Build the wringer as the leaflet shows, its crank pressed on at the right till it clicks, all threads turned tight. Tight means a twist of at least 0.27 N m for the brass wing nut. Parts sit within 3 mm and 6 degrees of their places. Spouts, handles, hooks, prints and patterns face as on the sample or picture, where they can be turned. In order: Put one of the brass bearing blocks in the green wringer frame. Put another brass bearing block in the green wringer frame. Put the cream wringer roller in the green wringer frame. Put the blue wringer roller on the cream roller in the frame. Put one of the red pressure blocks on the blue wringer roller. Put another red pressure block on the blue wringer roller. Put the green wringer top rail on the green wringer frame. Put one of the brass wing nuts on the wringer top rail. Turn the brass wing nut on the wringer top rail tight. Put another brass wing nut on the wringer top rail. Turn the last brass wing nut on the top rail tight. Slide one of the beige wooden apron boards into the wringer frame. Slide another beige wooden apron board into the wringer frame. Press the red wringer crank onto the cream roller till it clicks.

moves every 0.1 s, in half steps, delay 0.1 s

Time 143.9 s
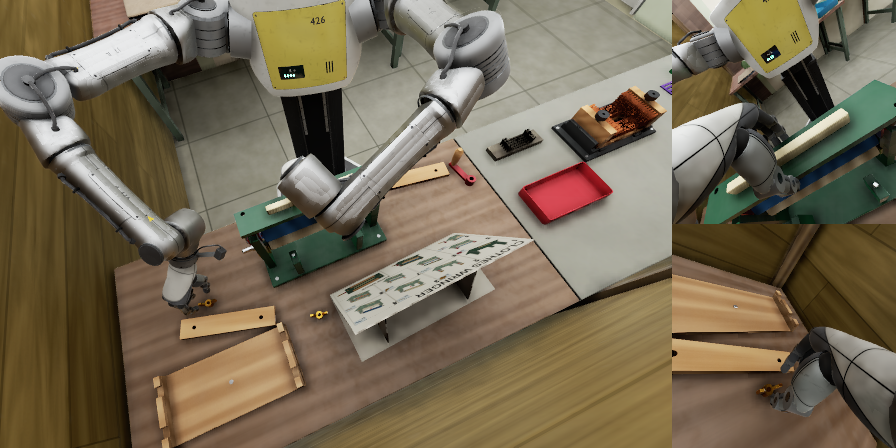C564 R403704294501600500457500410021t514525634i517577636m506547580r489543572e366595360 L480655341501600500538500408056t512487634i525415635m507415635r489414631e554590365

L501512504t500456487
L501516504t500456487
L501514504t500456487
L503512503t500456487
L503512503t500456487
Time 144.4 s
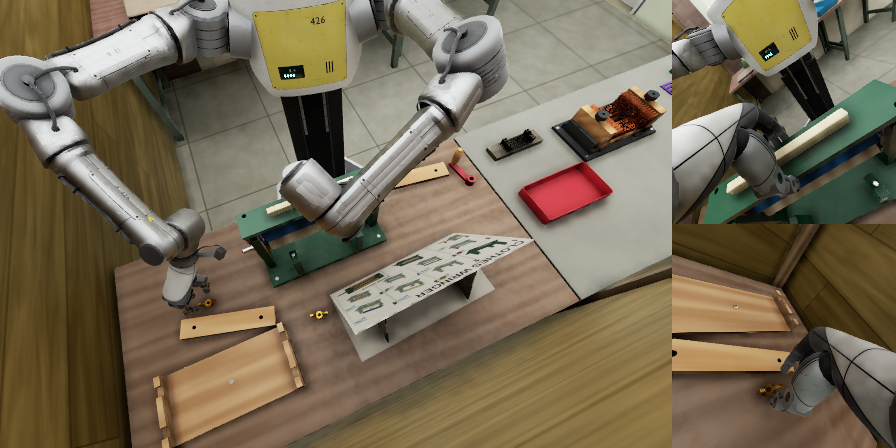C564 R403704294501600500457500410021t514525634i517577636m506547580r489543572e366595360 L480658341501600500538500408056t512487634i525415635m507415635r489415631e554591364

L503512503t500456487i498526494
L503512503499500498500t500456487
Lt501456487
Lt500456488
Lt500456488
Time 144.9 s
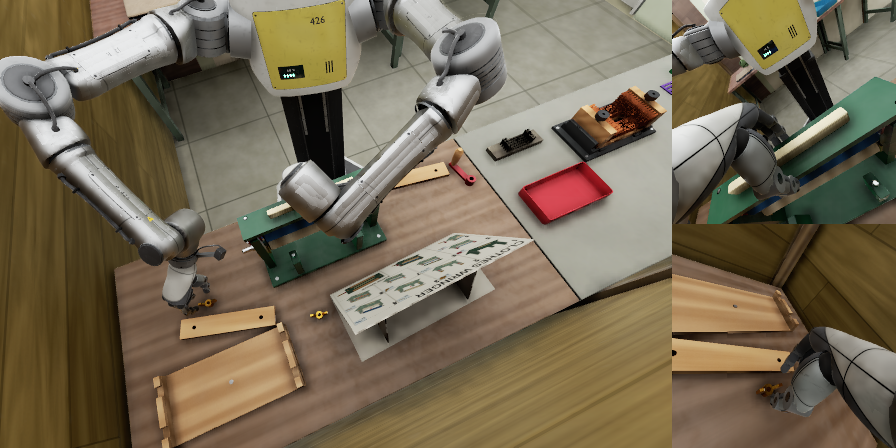C564 R403704294501600500457500410021t514525634i517577636m506547580r489543572e366595360 L480659341502600500538500408056t512487634i525415635m507415635r489415631e553592364

L504504505t500456487
L503510503t500456487
L503516503t500456487
L505518503t500456487
L505518503t500456487
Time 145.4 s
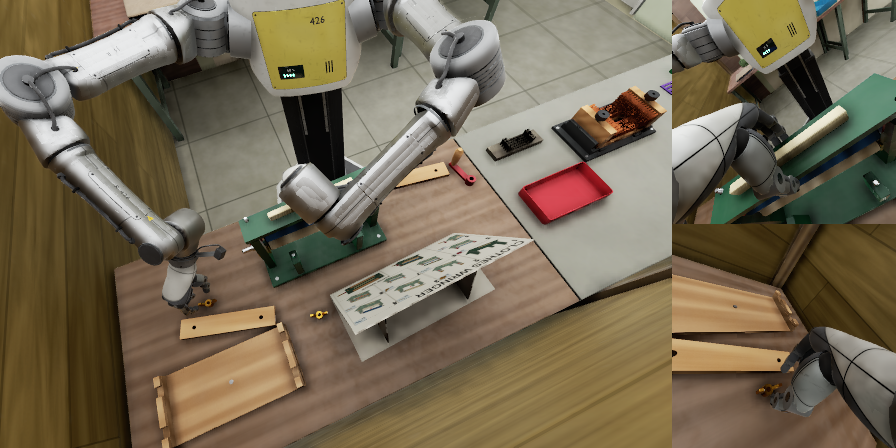C564 R403704294501600499457500410021t514525634i517577636m506547580r489543572e366595360 L480661341502600500538500408056t512487634i525416635m507415635r489415631e553593364

L505524503t500464492i498521496m500510497r500505499
L505524503t499486498i499508499m500504499r500502500
Lt500499500i500499500m500499500r500499500
Lt500499500
Lt500499500i500499500m500499500r500498500
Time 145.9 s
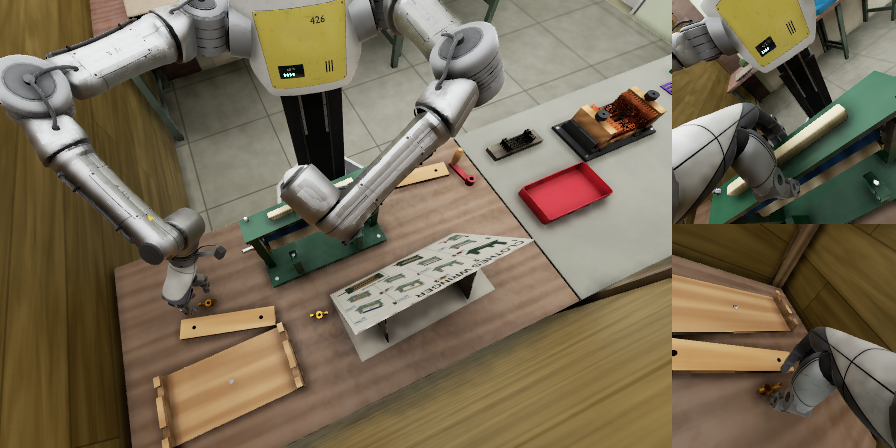C564 R403704294501600499457500410021t514525634i517577636m506547580r489543572e366595360 L480663341501600500538500408059t512489633i525414635m507414634r489414631e553594363

Lt500500501i500499500m500499500
Lt500502500i500497500m500497500r500497500
Lt499505500i500494501m500493501r500494500
Lt499505500i500492501m500491501r500491500
Lt499506500i500491500m499491500r500490500
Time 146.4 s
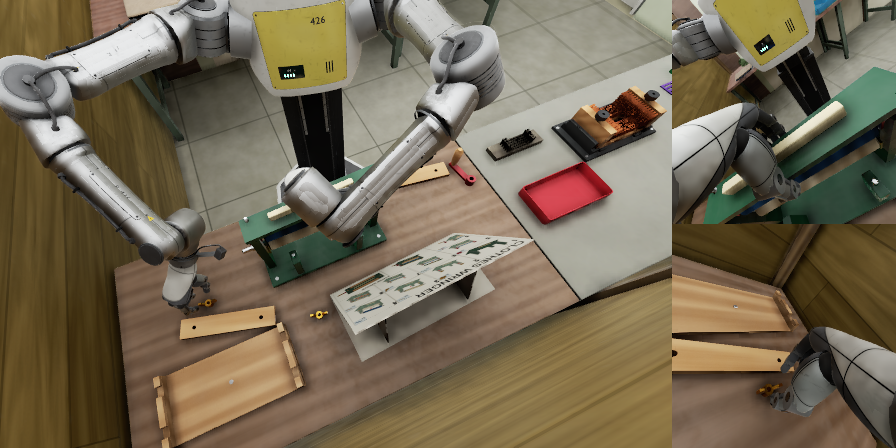C564 R403704294501600499457500410021t514525634i517577636m506547580r489543572e366595360 L481664341502600500538499408068t512492634i525409636m507408635r489408631e553595363

Lt500503500r500495500
Lt500501500i500498500m500499500
Lr500501500
Lt500499500i500501500
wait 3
L503490503
L503476503
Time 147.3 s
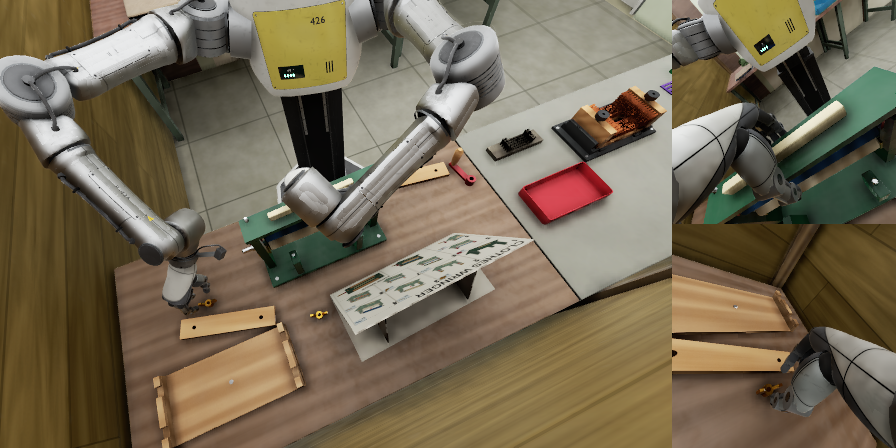C564 R403704294501600500457500410021t514525634i517577636m506547580r489543572e366595360 L480664341502600500538499408077t511496634i525403636m507402635r489402631e553594363

L501458502
L501448502
L501452504
L503466503
L503482503
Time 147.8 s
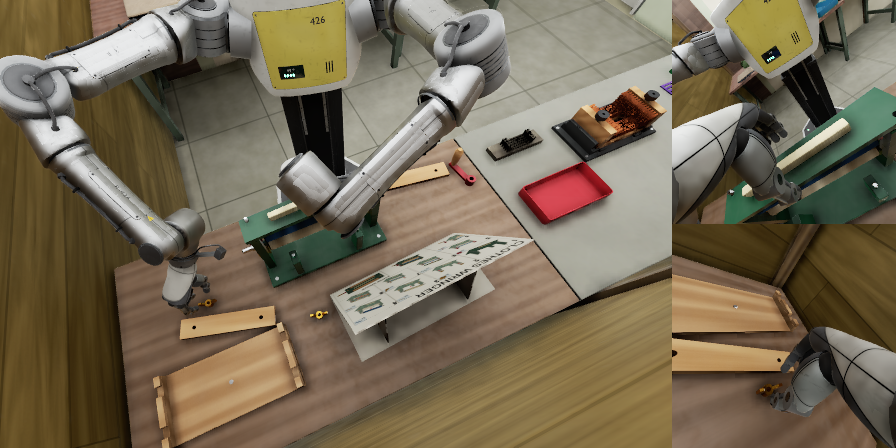C564 R403704294501600499457500410021t514525634i517577636m506547580r489543572e366595360 L480653341501600500538499408077t511496634i525403636m507402635r489402631e554589365

hold
hold
hold
L501512502502500499500
L501522502503500497500e484506495
L501534502503500495500e480512492
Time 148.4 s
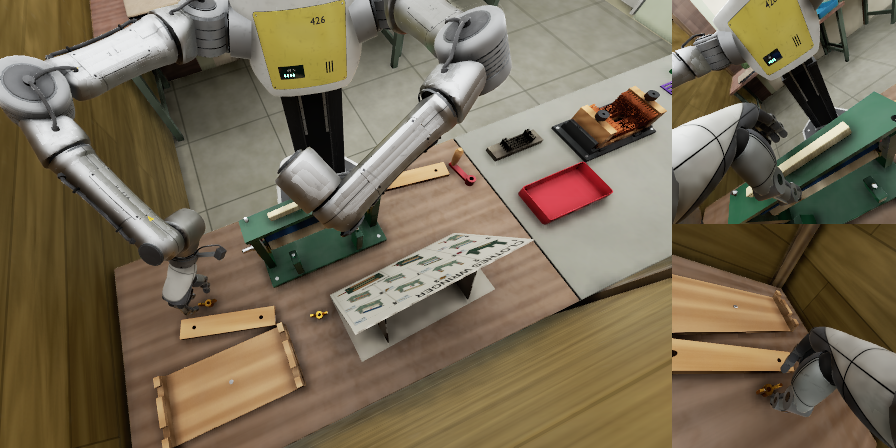C564 R403704294501600500457500410021t514525634i517577636m506547580r489543572e366595360 L481652341502600500538500408077t511496634i525403636m507402635r489402631e553588365

L501536502502500493500
L503534501502500493500
L503526501503500495500
L503516501
hold
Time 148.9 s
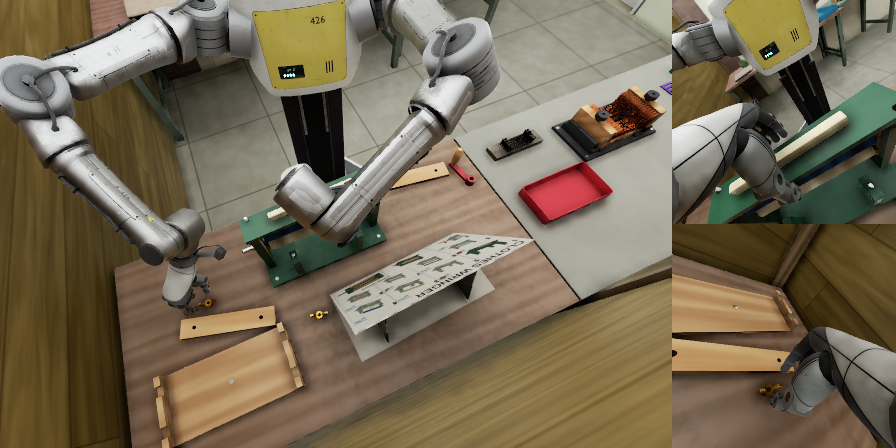C564 R403704294501600500457500410021t514525634i517577636m506547580r489543572e366595360 L481660341507600503538500408077t511496634i525403636m507402635r489402631e550592363

hold
Lt500498500i500501500m500502500r500502500
Lt501495500i500504500m500505500r500505500
Lt501495500i500504500r500505500
Lt501495500i500504500m500505500r500505500
Lt501495500i500504500m500505500r500505500
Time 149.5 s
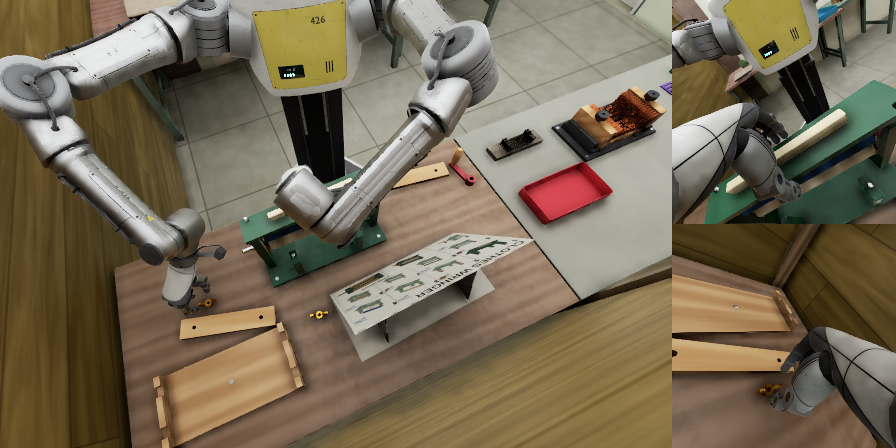C564 R403704294501600500457500410021t514525634i517577636m506547580r489543572e366595360 L481661341507600503538500408069t512492634i525406636m507406635r489406631e550592363

Lt501495500i500504500m500505500r500505500
Lt501495500i500505500m500505500r499505500
Lt500501500i500505500m500505500r499505500
Li500505500m499500500r499500500
Lt501484499i500507499m500503499r500502500
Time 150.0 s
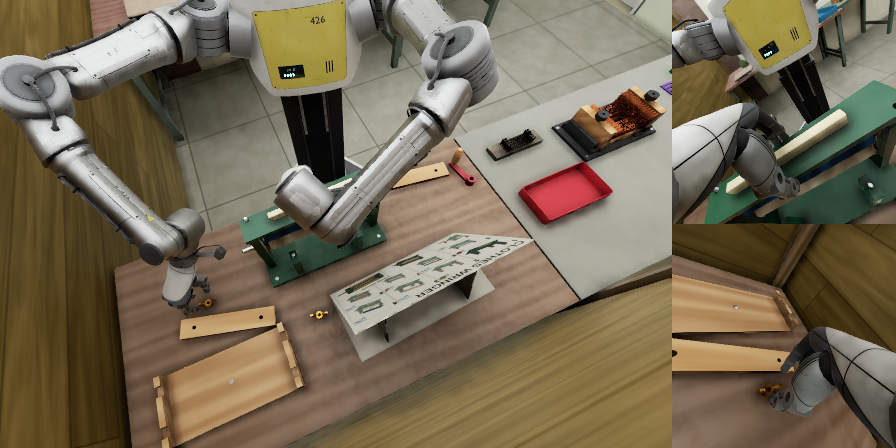C564 R403704294501600499457500410021t514525634i517577636m506547580r489543572e366595360 L481661341507600503538500408060t512489634i525413636m507413636r488413631e550592363

Lt503466494i499514498m500507498r501503500
Lt504455488i498521496m500512497r501506499
Lt504457488i498522496r500507499
Lt504456487i498524495m499515497
L501500504t504457487
L501496504499500503500t504457487m500515497
L502490506497500505500t504457487
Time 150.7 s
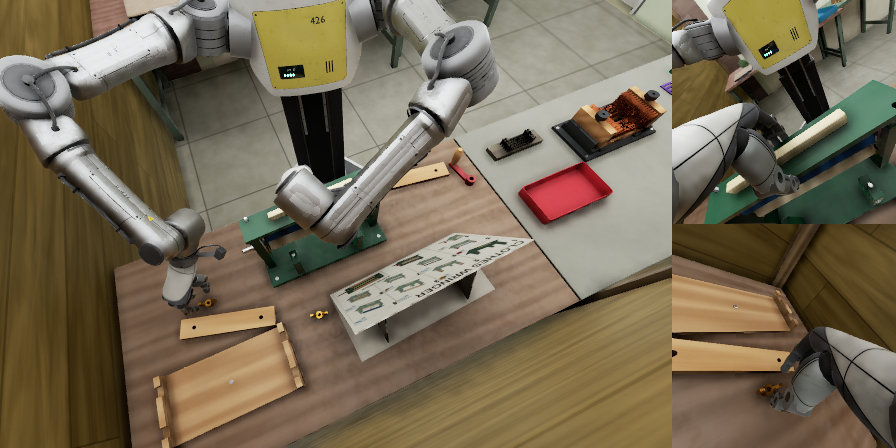C564 R403704294501600500457500410021t514525634i517577636m506547580r489543572e366595360 L481661341507600503538500408055t513485634i524414635m506413635r488413631e550592363

L504484507496500508500t504457487
L504482507496498508500t504457487
L502482506498498507500t504457487
L502484506497500505500t504456487
L501488504499500504500t504457487
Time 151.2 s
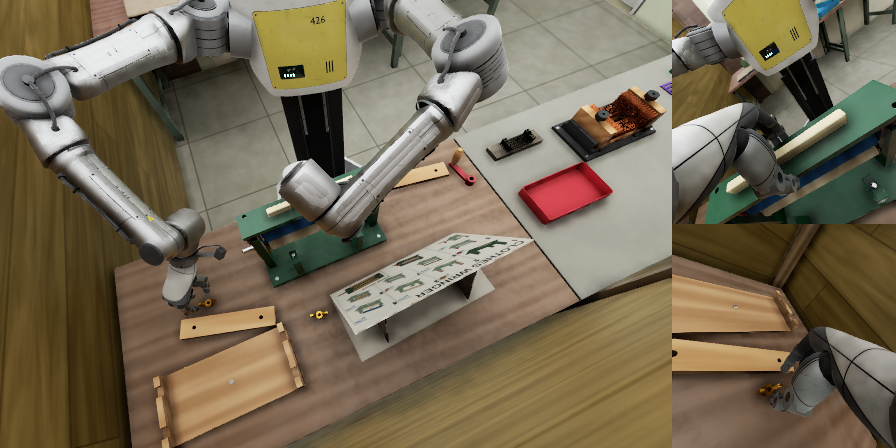C564 R403704294500600499457500410021t514525634i517577636m506547580r489543572e366595360 L481657341502600501539500408055t513485634i524414635m507413635r488413631e553591364

Lt504456487
Lt504456487
Lt504456487
Lt504456487
Lt504456487i499524495
Lt504456487
Lt504456487
Lt504456487
Lt504456487
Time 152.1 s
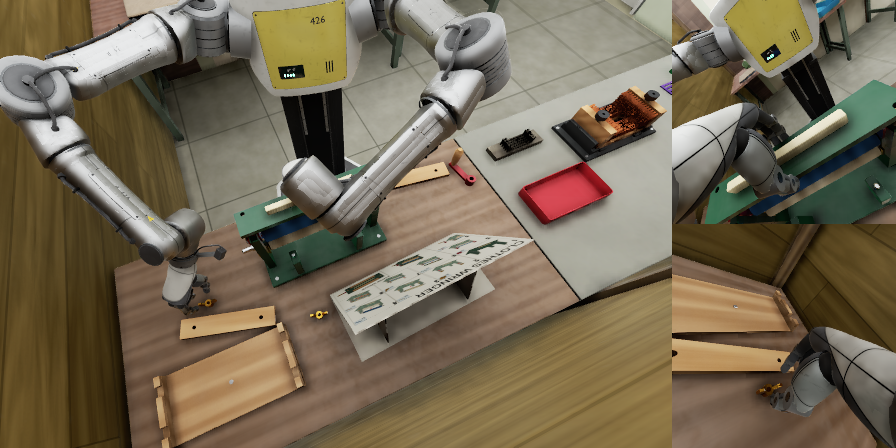C564 R403704294501600500457500410021t514525634i517577636m506547580r489543572e366595360 L481656341500600501539501408055t513485634i525414635m507413635r489413631e554590365

L503498503498500501500t504456487
L503502503t504456487
L503506503496498501500t504456487
Lt504456487
Lt504456487
Lt504456487
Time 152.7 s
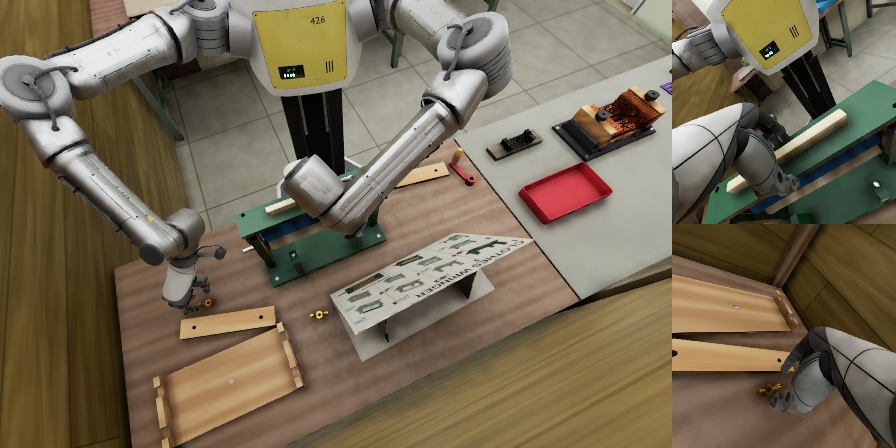C564 R403704294501600500457500410021t514525634i517577636m506547580r489543572e366595360 L481657341499600499540499408055t513485634i525414635m507413635r489413631e555590365

Lt504456487
Lt504456487
Lt504456487
Lt504456487
Lt504456487
Lt504456487
Lt504456487
Lt504456487
L501504504t504456487
L502508506501500497500t504456487
L502510506t504456487
L501508504t504456487
L501506502t504456487
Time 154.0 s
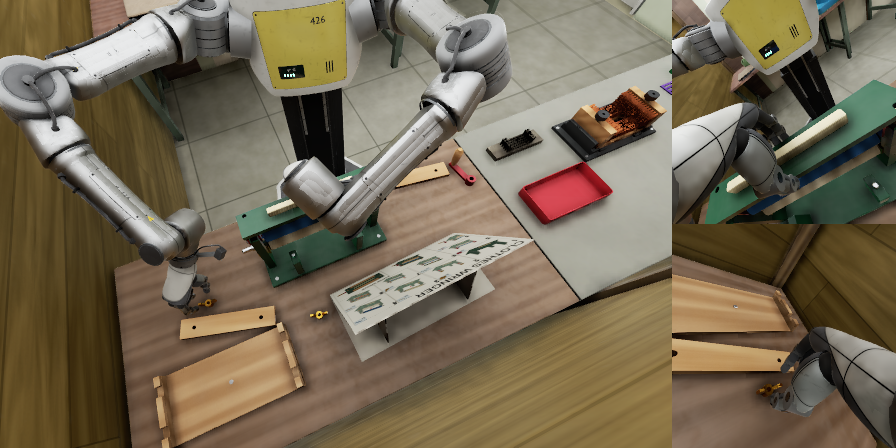C564 R403704294501600500457500410021t514525634i517577636m506547580r489543572e366595360 L481658342501600500540499408055t513485634i525414635m507413635r489413631e555591364

Lt504456487
L501500504t504456487
Lt504456487
Lt504456487
Lt504456487
Lt504456487
Lt504456487
Lt504456487
Lt504456487
L503500503t504456487
L503506503t504456487
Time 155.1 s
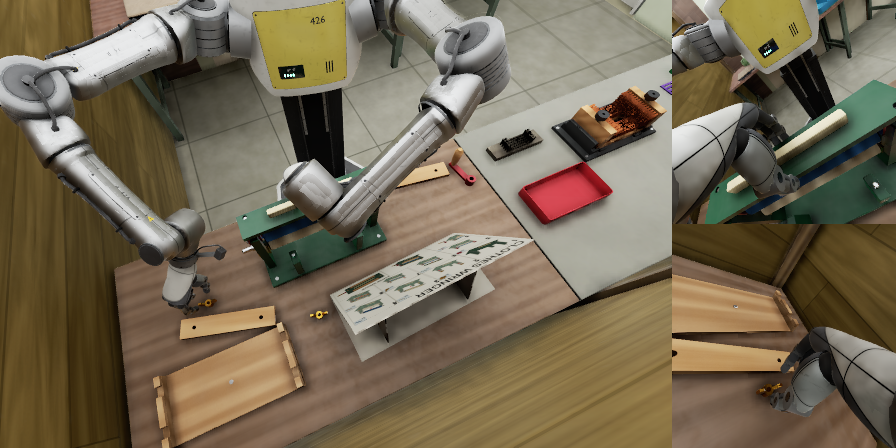C564 R403704294501600500457500410021t514525634i517577636m506547580r489543572e366595360 L481660342501600500540499408055t513485634i525414635m507413635r489413631e555592364

L503514503t504456487
L501520504501500502500t504456487
L501520504t503466492i499518497m499511498r500505500
L501514504t501488499i500506500m500504500r500502500
Lt500501500i500499500m501500500r500499500
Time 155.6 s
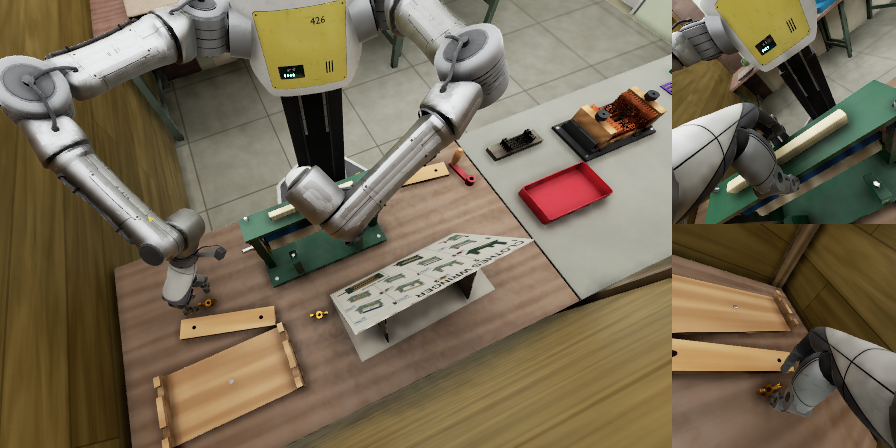C564 R403704294501600500457500410021t514525634i517577636m506547580r489543572e366595360 L481664342500600500540500408056t513485634i525414635m507413635r489412631e555594364

Lm500499500
Li500499500r500499500
Lt500499500i500499500m500499500r500499500
L503500501t500502500i500497500m500497500r500497500
Lt499506500i500494500m500493500r500494500
Lt499508500i500491500m500491500r500491500
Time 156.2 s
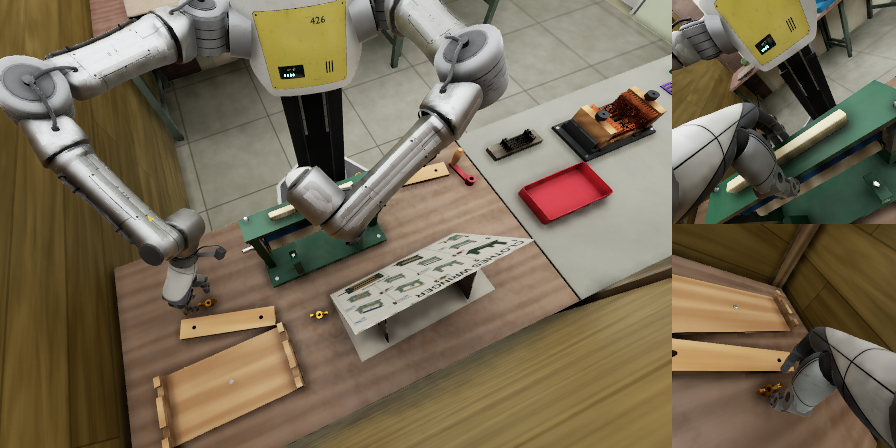C564 R403704294501600500457500410021t514525634i517577636m506547580r489543572e366595360 L481664342500600500540500408062t512488634i525411636m507410636r489410631e555594364

Lt499507500i500492500m500492500r500491500
Lt500503500r500495500
Li499500500m500499500r500499500
Lm500502500r500502500
Lt500499500
Li500501500
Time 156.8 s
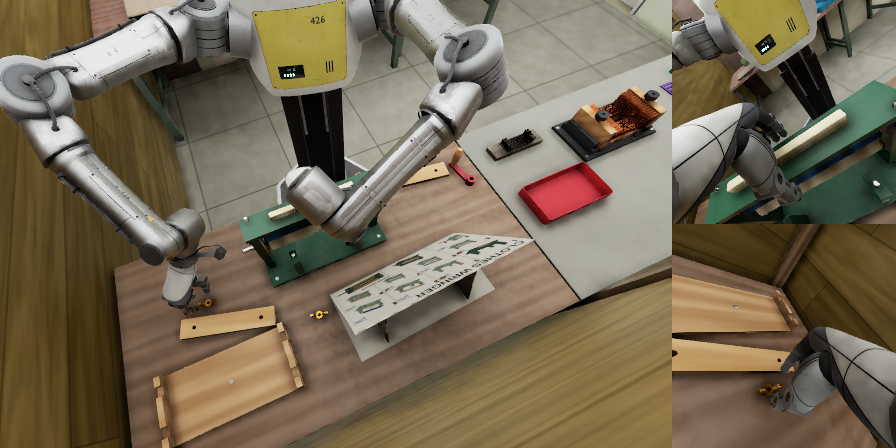C564 R403704294501600500457500410021t514525634i517577636m506547580r489543572e366595360 L481664342500600500540500408078t511496634i525402636m507402636r489402631e555594364

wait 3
L501490504
L501476504
L501458504
L503448503
L503452503
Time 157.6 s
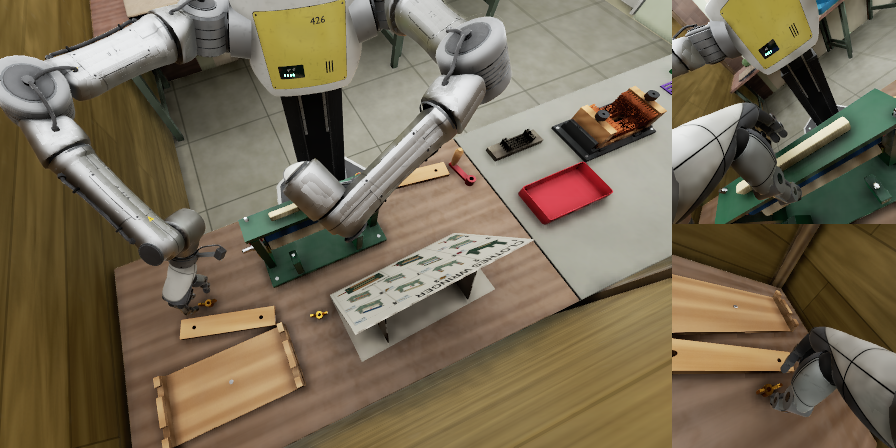C564 R403704294501600500457500410021t514525634i517577636m506547580r489543572e366595360 L481658342500600500540500408077t511495634i525403636m507402636r489402631e555592364

L503466501
L503482501
hold
hold
R501512504501500502500 L514502510496500501500
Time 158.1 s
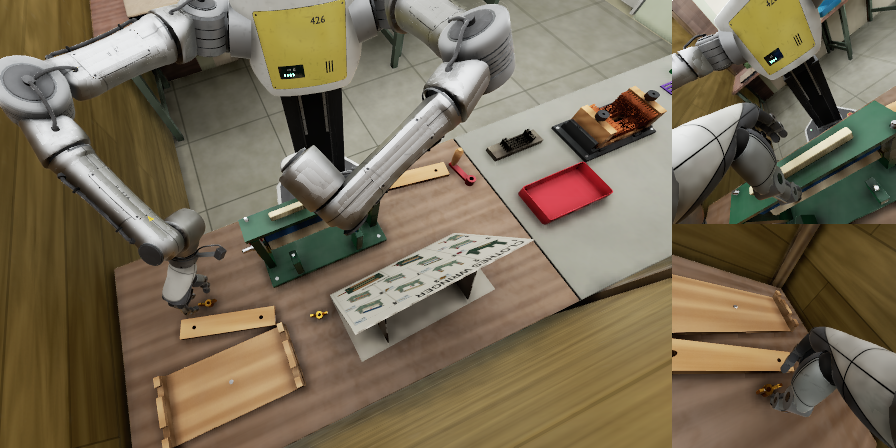C564 R403704294501600500457500410021t514525634i517577636m506547580r489543572e366595360 L481651341500600500540500408077t511495634i525403636m507402636r489402631e555588365

R501526504 L531502517492500503500
R503538503 L557500527489500504500
R503542503 L580500537485500507500e590476542
R501542504 L595502545480500509500
R501532502t500503500i499496500 L600502547475500508500
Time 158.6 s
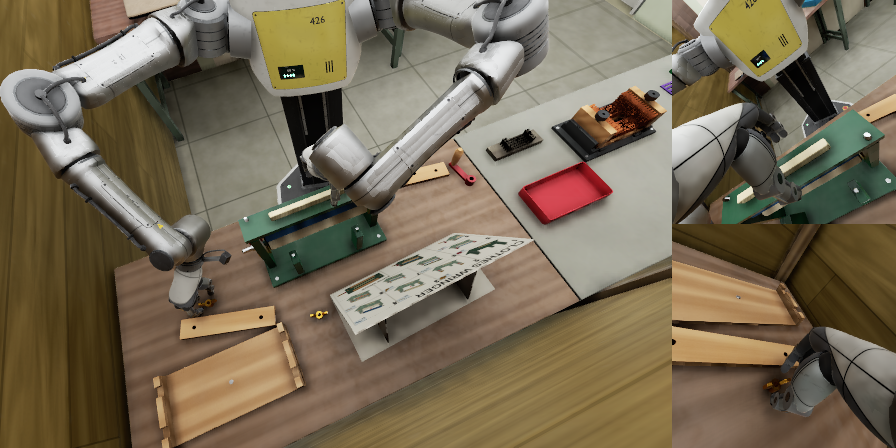C564 R403712294500600500457500410021t514525634i517577636m506547580r489543572e367600358 L493651347496599490540493409077t511495634i525403636m507402636r489402631e568584371

R501518504t501506500i500493500 L600502549471500507500
Rt501506500i500492499 L600502547470500504500
Rt501505500i500492499 L600502541477498495500
R501500502t501504500i500494500 L600500535492498488500
R500502500t500504500i500495500 L597500527512498486500e538492546
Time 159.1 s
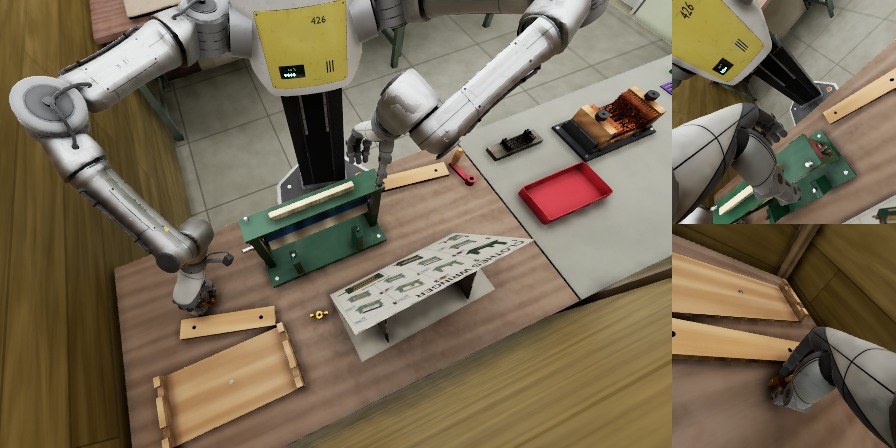C564 R403715294500600500457500410010t515531634i517569635m506547580r489543572e368603357 L516651356493595468541473413077t511495634i525403636m507402636r489402631e596579392

Rt501505500i501495500 L596502523527498487500
Rt501504499i501495499 L598502523534498493500
Rt501512496i502488496m500500498r500500497 L599502526533500498500
Rt502520493i503481492m500500496 L598500529529500499500
Rt502522492i503480491r500500497 L587500528525500500500
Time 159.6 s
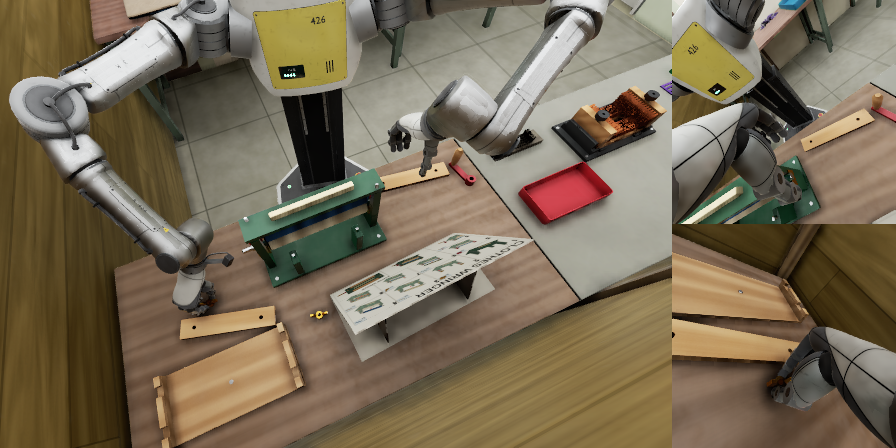C564 R403715294500600500457500410005t516534634i517563636m507547579r489543570e368603357 L544651364500599488540489409077t511495634i525403636m507402636r489402631e606581403

Rt502518494i503484493m500500497r500500497 L566500522519500500500
Rt501511497i502490497m500500497r500500497 L545502515513500500500e506498511
Rt500508498i501492498m500500497r500500497 L521502508e498496501
Rt500508498m500500497r500501497
Rt500508498i501490497m500500497r500501497
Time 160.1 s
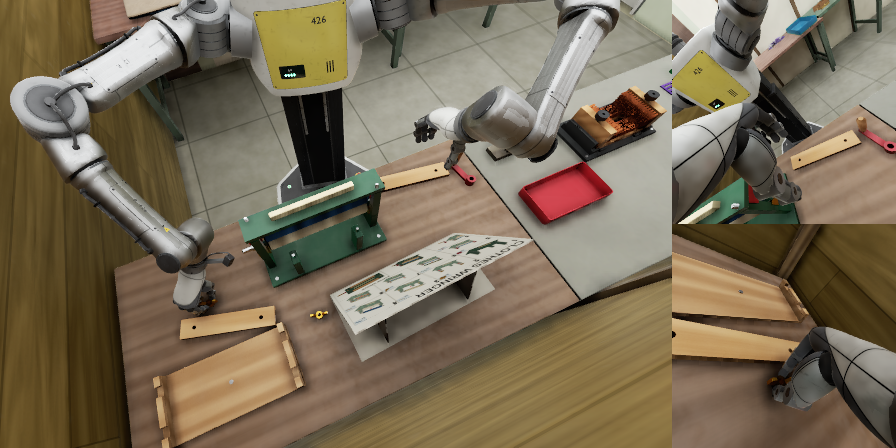C564 R403715294500600500457500410005t516535634i517564636m507547574r489543565e368603357 L556651368499600500540500408077t511495634i525403636m507402636r489402631e611583410

R501500502t501508498m500500497r500501497
R501490502
R501480502t501509497m500500497r500501498
R499466503
R499460503
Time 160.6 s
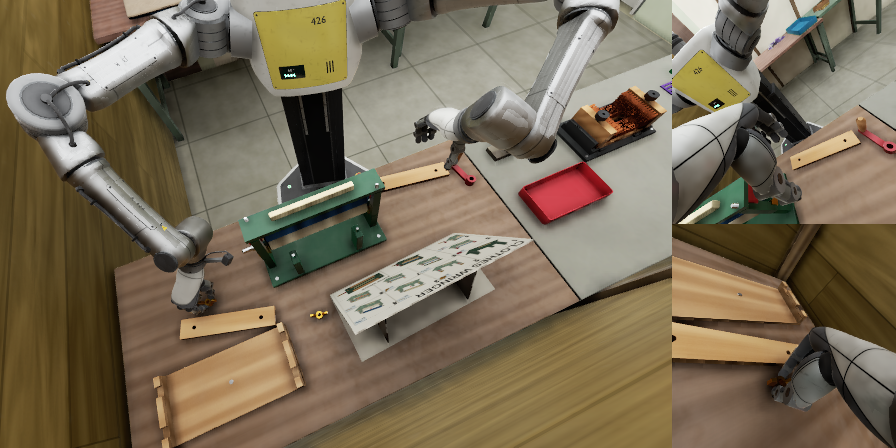C564 R403713294500600500457500410005t516534634i517564636m507547570r489545561e368602358 L556651368499600500540500408077t511495634i525403636m507402636r489402631e611583409

R499462503t501509498m500501499r500501499
R501472502e501478504
R501486502
R501496502
hold
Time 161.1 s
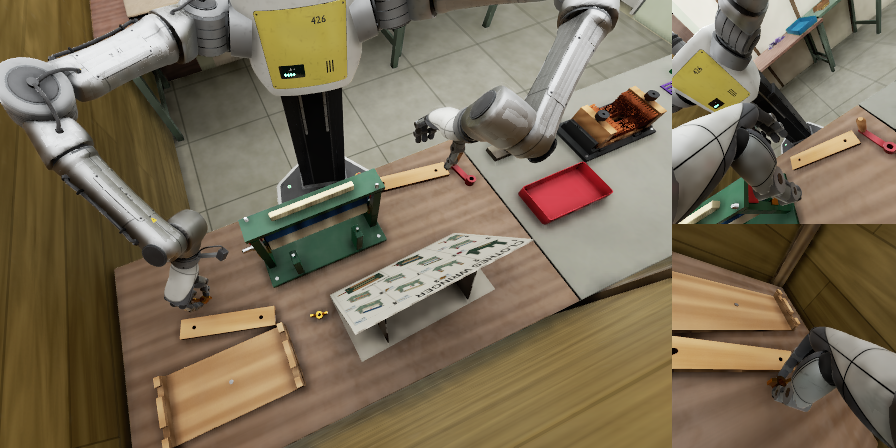C564 R403705294500600500457500410006t516534634i517564636m507548568r489546560e366596360 L556651368499600500540500408077t511495634i525403636m507402636r489402631e611583409

hold
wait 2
R501500504
hold
R503500501
hold
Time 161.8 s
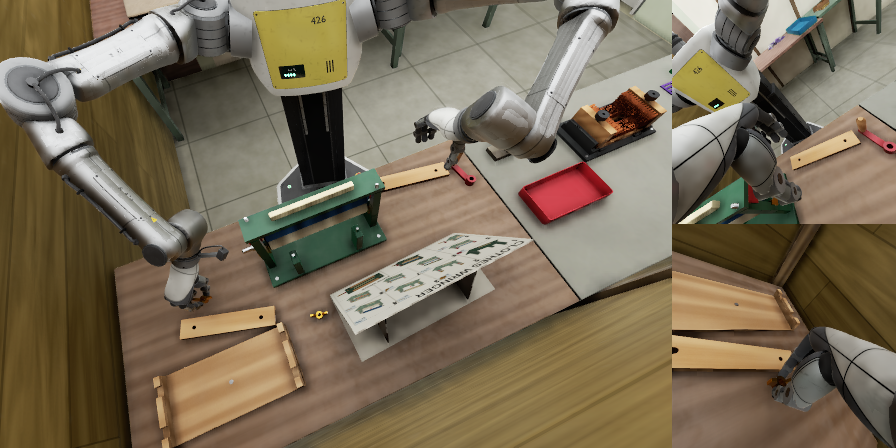C564 R403705294500600500457500410006t516534634i517564636m507548568r489546560e366596360 L556651368499600500540500408077t511495634i525403636m507402636r489402631e611583409

R501500502
hold
R502492506500498500500
R506478513
R513456525500496500500 L499500503
R521434537500494500500
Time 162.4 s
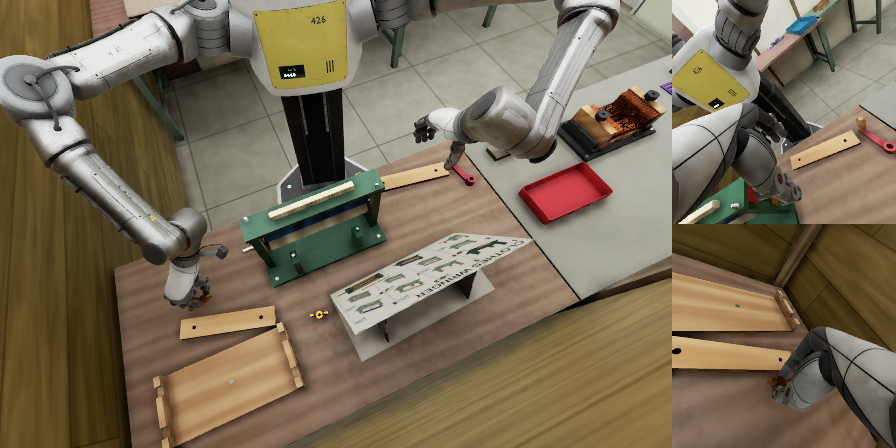C564 R404703295500600500458500409006t516534634i517564636m507548568r489546560e366595360 L556651368499600500540500408077t511495634i525403636m507402636r489402631e611583409

R526416548t501510497
R533410555498496501500t501512497i502488496
R537408555500496500500t501514496i502486495e494442532
R542410556501496502500t501516495i503484494
R548412558501496502500t501518494i503482493
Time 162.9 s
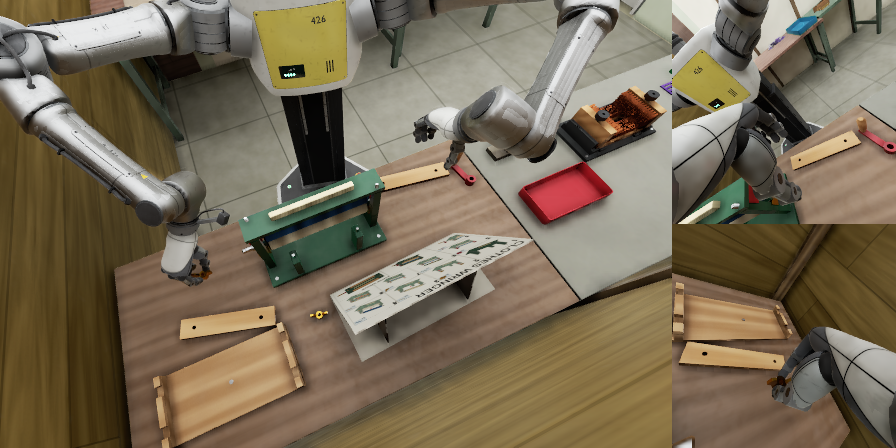C564 R410685305500600498461498408005t516534634i517564635m507548568r489546560e361582368 L556651368499600500540500408077t511495634i525403636m507402636r489402631e611583409

R554416560t502520493i504480492
R560422560502496499500t502520493
R568428560502496499500t502520493 L499502503
R576440557503496501500t502519493e544454494
R581456555501496502500t502519493e560456483
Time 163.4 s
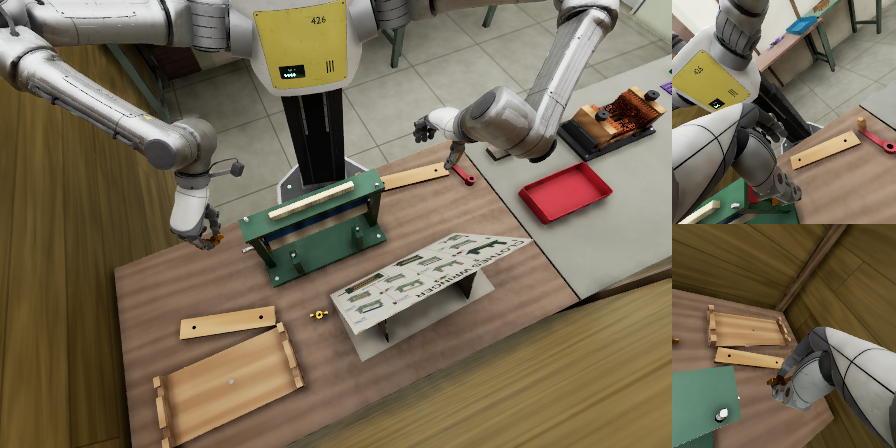C564 R425662321499600498465498406004t516535634i519564636m507548568r489546560e363570373 L556651368499600500540500408077t511495634i525403636m507402636r489402631e611583409

R574472545t502519493e556468479
R555484532500498500500t502519494e545480483
R532494519t502519494i501479491
R514498510t502516495i500482493m500500499
R504500505t502510497i501489496
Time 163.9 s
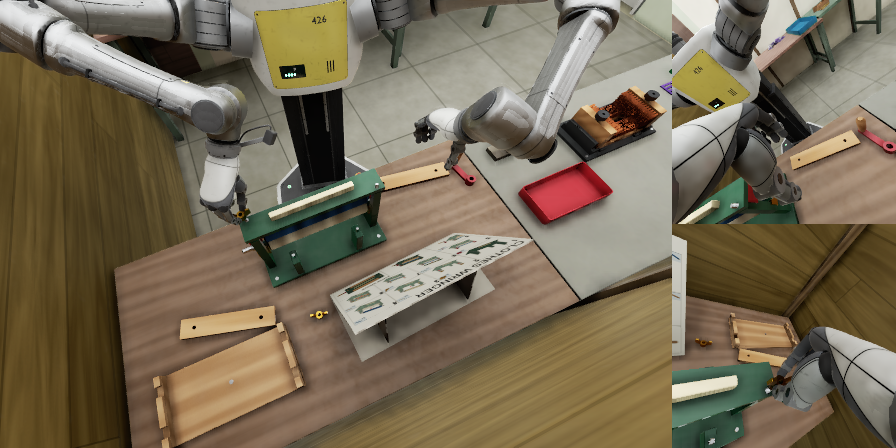C564 R441655330498600498467497406004t516535634i518563635m507548568r489546560e375563370 L556651368499600500540500408077t511495634i525403636m507402636r489402631e611583409

Rt501508498i501492497
hold
hold
hold
hold
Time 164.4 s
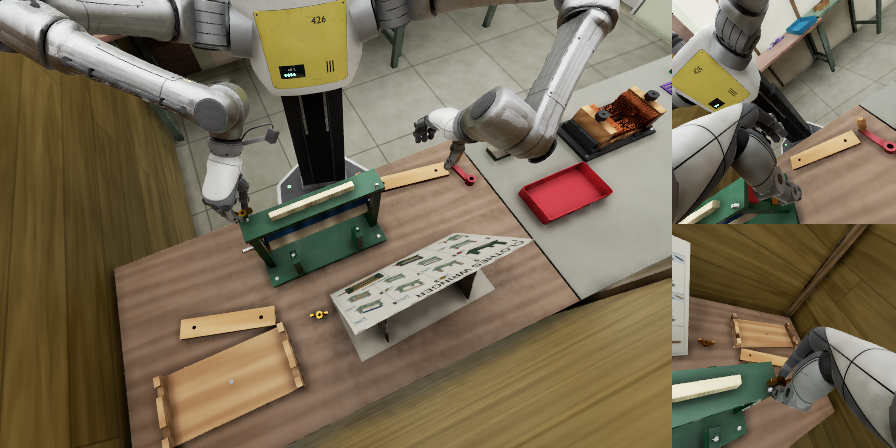C564 R442654330499600498467498406006t516534634i517564635m507548567r489546560e376563369 L556651368499600500540500408077t511495634i525403636m507402636r489402631e611583409

R497506503501498497500
R497512503501496497500
R497514503499496498500
R499514503500496500500
R499514503
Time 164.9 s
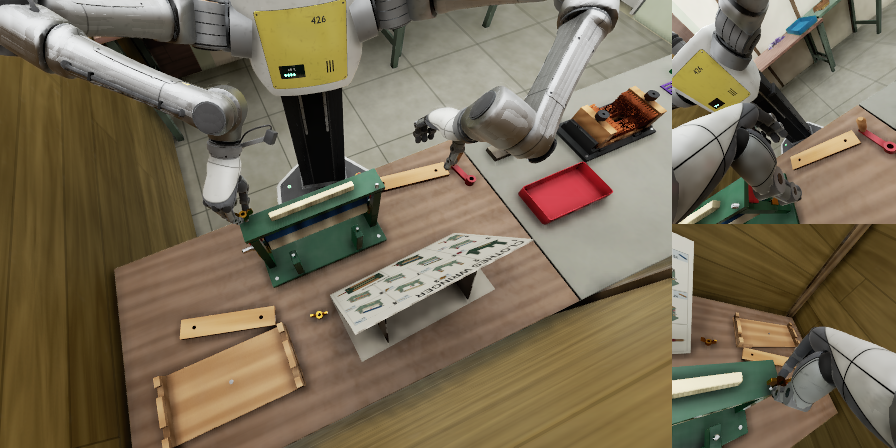C564 R441656331500600498469498405006t516534634i517564635m507548567r489546560e375564369 L556651368499600500540500408077t511495634i525403636m507402636r489402631e611583409

R501512502
R499508503
hold
hold
hold
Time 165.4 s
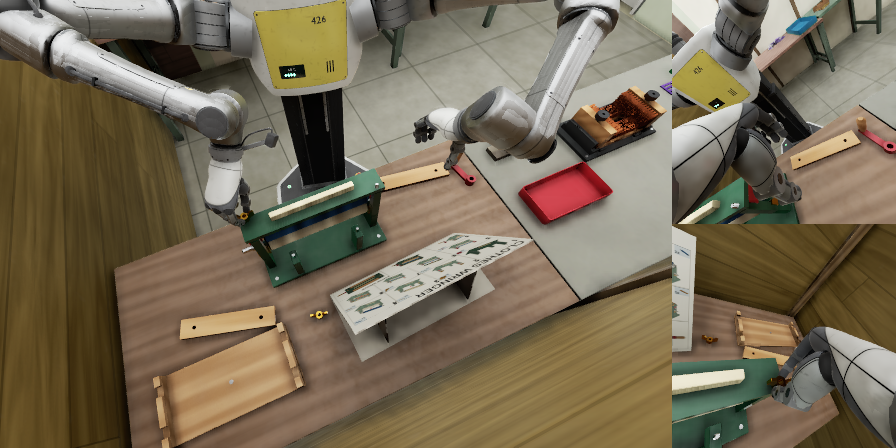C564 R441658331500600499470499405006t516534634i517564635m507548567r489546560e375565368 L556651368499600500540500408077t511495634i525403636m507402636r489402631e611583409

R501504502
R501506502t501507498i501494498
Rt500502499i500498499
Rt500499500i500499500
Ri500501500
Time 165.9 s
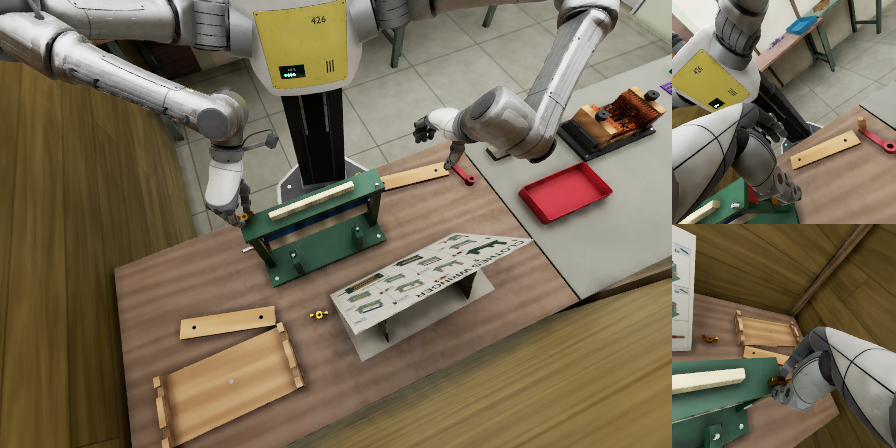C564 R441659331500600499470499405007t516534634i517565635m507548567r489546560e376565368 L556651368499600500540500408077t511495634i525403636m507402636r489402631e611583409

Rt500499500
Rt500499500
Rt500497500i500502500
Rt499494500i499508500m500499503r500499503
Rt498491500i499511500m500499504r500499505
Rt499490500i500511500m500499508r500499506
Rt499494500i500507500m500501505r500499506
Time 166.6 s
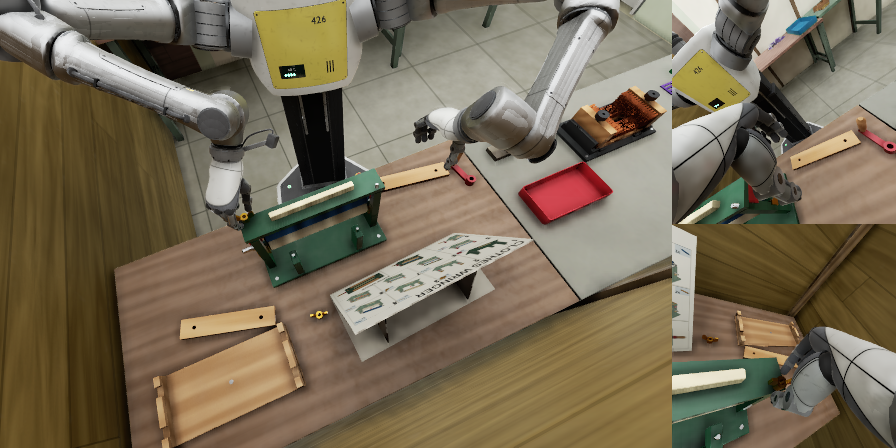C564 R442659331500600499470499405020t514525634i516575635m507547571r489545564e376565368 L556651368499600500540500408077t511495634i525403636m507402636r489402631e611583409

Rm500500507r500499505
Rm500500505r500499504
Rr500499503
R497502503500498500500m500500502
R496500506500488500500
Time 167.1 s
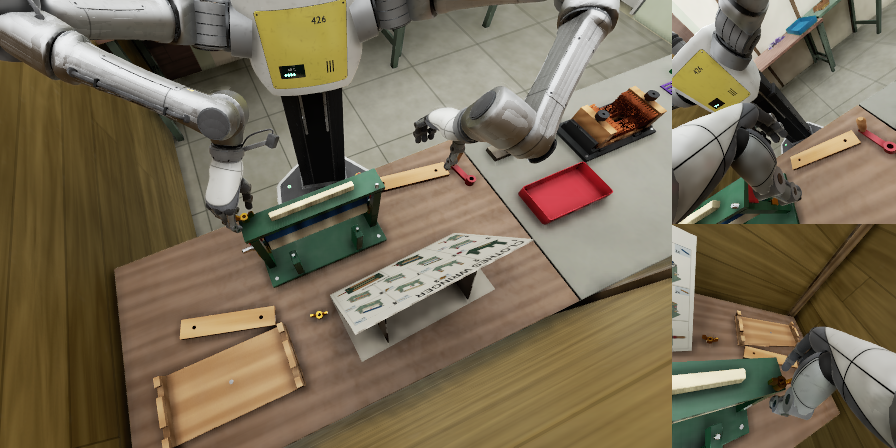C564 R442659331500600499470499405027t514521634i516581635m507547579r489543571e376565368 L556651368499600500540500408077t511495634i525403636m507402636r489402631e611583409

R494498508500478500500
R493496511502468499500
R491496511502464499500
R491496511502464499500
R491496511500470500500e463502529
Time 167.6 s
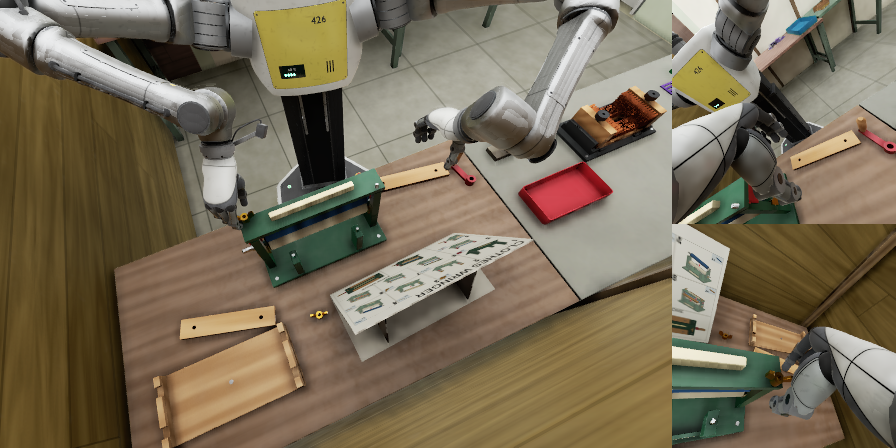C564 R440658333499600500493500400027t514521634i516581635m507547580r489543571e368566372 L556651368499600500540500408077t511495634i525403636m507402636r489402631e611583409

R483498520499482498500e468500530
R476500531
R482502542
R495504544
R515502539
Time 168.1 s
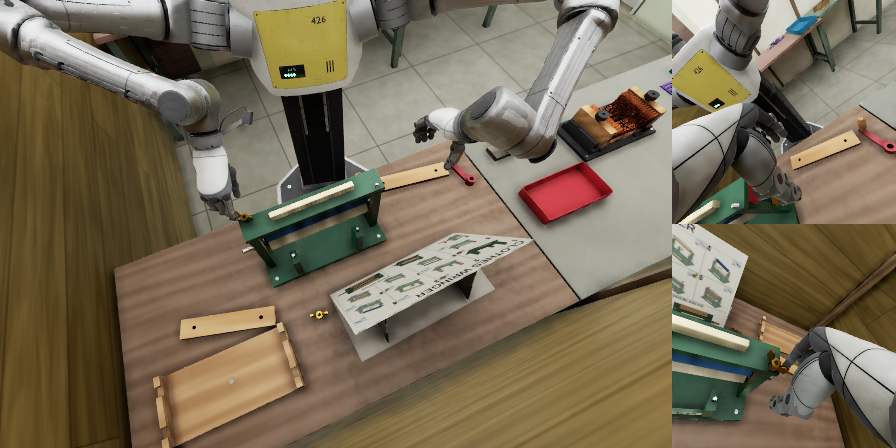C564 R437657339500600499504499400028t514521634i516583636m507547580r489543571e360567379 L556651368499600500540500408077t511495634i525403636m507402636r489402631e611583409

R529502530i500497500
R540502514
R544502498i501497500
R535502480i501496500
R523502467
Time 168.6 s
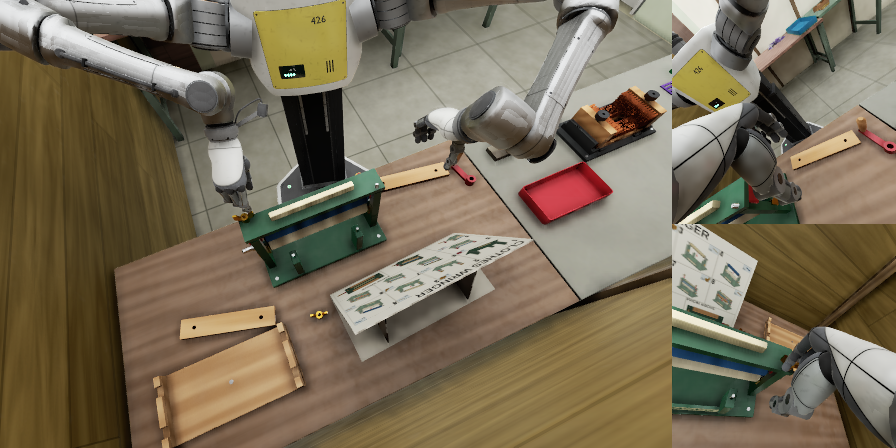C564 R445657343500600500504500400027t514520634i516580635m507547580r489543571e367565374 L556651368500600500540500408077t511495634i525403636m507402636r489402631e611583409

R501504460e504502494
R481504462500500500500i500501500
R467502475i500502500
R457502491i500503500
R458502507
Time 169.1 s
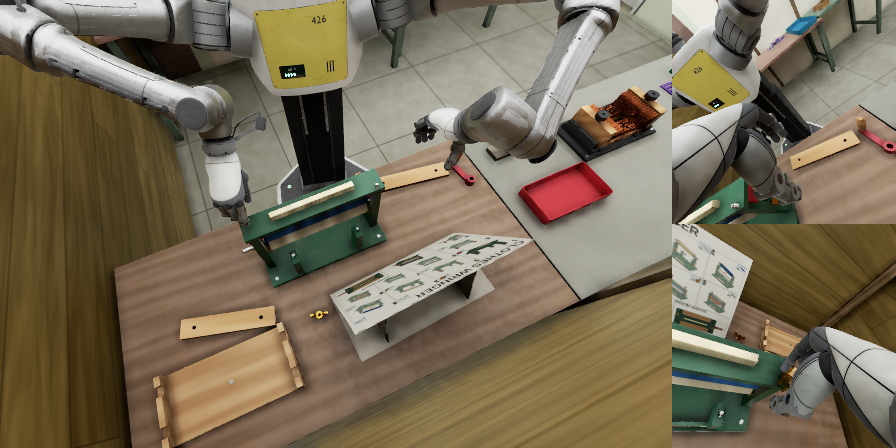C564 R443658334500600500504500400026t514521634i517578635m507547580r489543571e367566373 L556651368499600500540500408077t511495634i525403636m507402636r489402631e611583409

R463502523i499502500
R476502537i499501500
R494502544
R514502542
R530502532
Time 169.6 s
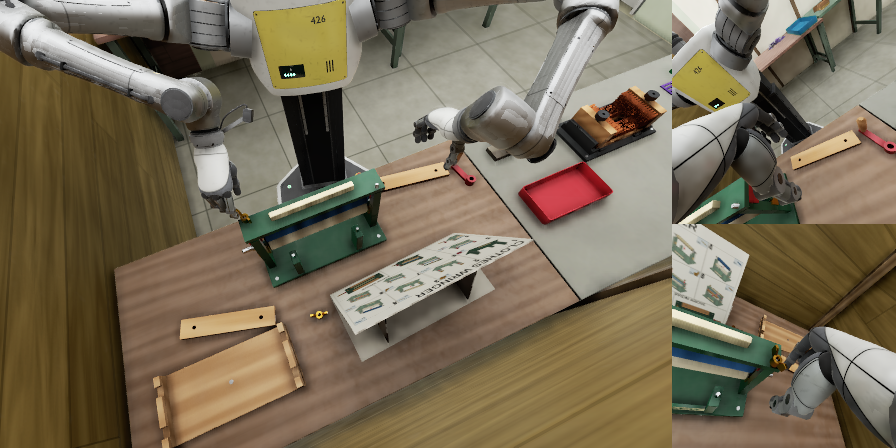C564 R437658341500600500504500400028t514521634i516583636m507547580r489543571e359567379 L556651368499600500540500408077t511495634i525403636m507402636r489402631e611583409

R541502516i500497499e546482472
R542502499i501496499
R536502482i501496500
R524502469
R504504461
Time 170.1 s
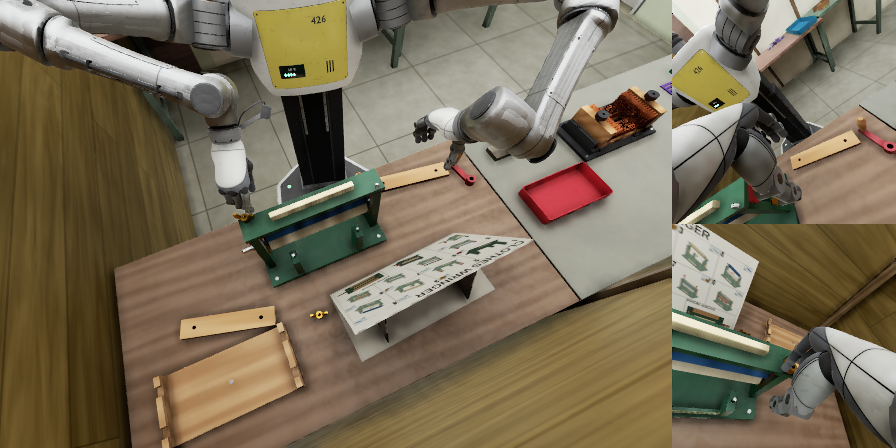C564 R446658341500600500504500400026t514521634i516579635m507547580r489543571e369564373 L556651368499600500540500408077t511495634i525403636m507402636r489402631e611583409

R485504461
R468502473i500502500
R458502487
R456502506i500502500
R461502523i500503500
